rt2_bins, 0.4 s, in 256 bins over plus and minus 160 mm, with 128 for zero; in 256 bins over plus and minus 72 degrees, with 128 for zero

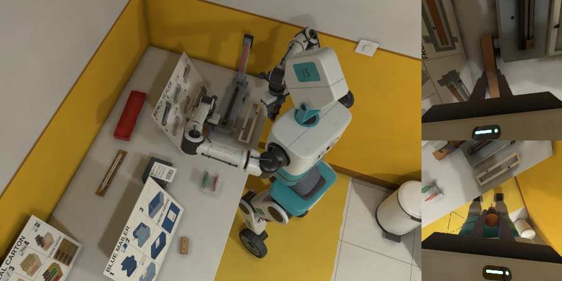R 225 -10 298, -9 -5 -100, -15 -99 6, 29. L 471 174 31, -1 0 -100, -88 -47 0, 27. Base. Camera -275 925 1788, 34 -36 -87, -68 -73 4

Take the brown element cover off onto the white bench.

0 128 128 128 128 128 128 255 128 128 120 128 128 128 207 128 128 128
